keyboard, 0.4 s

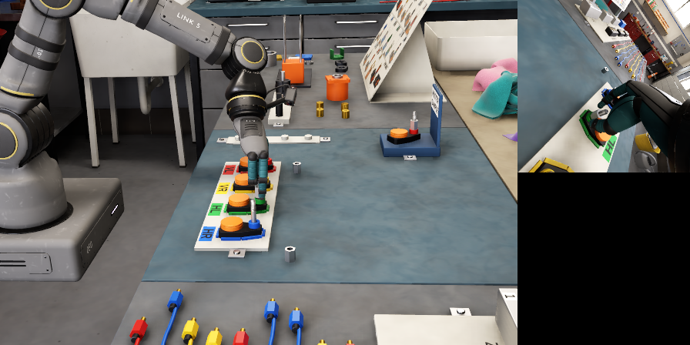R -16 424 1011, 0 100 0, 4 0 -100, 14, tips 14 21 105, 17 57 106, 6 38 57. Base. Camera 469, -1 37 93, 100 4 0

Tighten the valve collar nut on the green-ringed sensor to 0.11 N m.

> f1 w1 q42 x1 index -4 -1 0 middle 0 -2 4
